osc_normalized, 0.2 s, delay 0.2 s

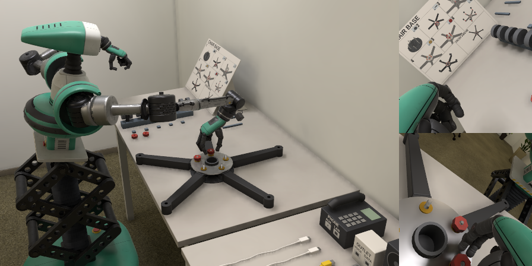R 538 -292 65, 0 0 -100, -100 10 0, 35, tips 15 21 124, 24 72 125, 7 71 125, -10 40 66, -21 39 59. L 356 463 182, 1 1 -100, -97 26 -1, 21, tips 17 -22 107, 17 -72 108, 7 -44 75, -9 -40 66, -22 -39 60. Base. Camera -54 -1736 954, 31 83 -46, 93 -37 -3

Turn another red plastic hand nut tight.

[-0.001, -0.002, -0.005, 0.007, -0.014, 0.008, 0.52, -0.001, 0.053, 0.000, 0.000, -0.032, 0.000, 0.000, -0.047, 0.000, 0.000, 0.000, 0.000, 0.000, 0.000, 0.000, 0.000, 0.000, 0.000, 0.000, 0.000, 0.000, 0.56, 0.000, 0.000, 0.000, 0.000, 0.000, 0.000, 0.000, 0.000, 0.000, 0.000, 0.000, 0.000, 0.000, 0.000, 0.000, 0.000, 0.000, 0.000]
